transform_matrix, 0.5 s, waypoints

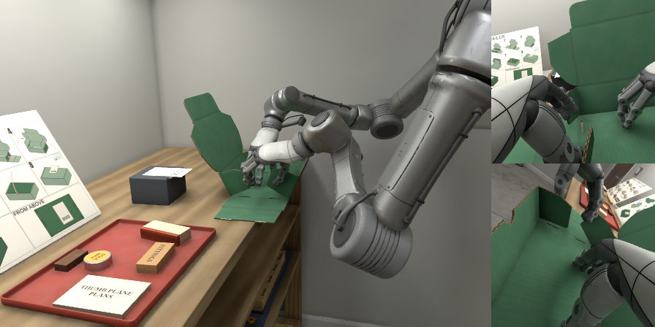R 621 -116 866, 2 3 -100, 7 100 3, 104, tips 9 -10 133, 24 112 135, 6 113 135, -11 113 131. L 561 31 909, 41 -29 -86, -85 -45 -25, 52, tips 13 -16 134, 25 -86 136, 6 -83 134, -12 -87 132. Base. Camera 126 950 1226, 45 -85 -26, -89 -46 -4
right matrix: -0.998 0.068 0.016 0.621 0.068 0.997 0.032 -0.116 -0.014 0.033 -0.999 0.866; gripper: 0.104; thumb: 0.009 -0.010 0.133; index: 0.024 0.112 0.135; middle: 0.006 0.113 0.135; ring: -0.011 0.113 0.131
left matrix: 0.320 -0.855 0.409 0.561 -0.841 -0.455 -0.292 0.031 0.435 -0.250 -0.865 0.909; gripper: 0.052; thumb: 0.013 -0.016 0.134; index: 0.025 -0.086 0.136; middle: 0.006 -0.083 0.134; ring: -0.012 -0.087 0.132
base: 0.000 0.000 0.000

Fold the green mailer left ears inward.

right matrix: -0.997 0.074 0.002 0.620 0.074 0.997 0.024 -0.116 0.000 0.024 -1.000 0.853; gripper: 0.093; thumb: 0.010 -0.004 0.135; index: 0.025 0.112 0.134; middle: 0.005 0.112 0.137
left matrix: 0.302 -0.868 0.393 0.555 -0.832 -0.442 -0.336 -0.005 0.465 -0.226 -0.856 0.901; index: 0.025 -0.085 0.135; middle: 0.007 -0.086 0.135
base: 0.000 0.000 -0.001
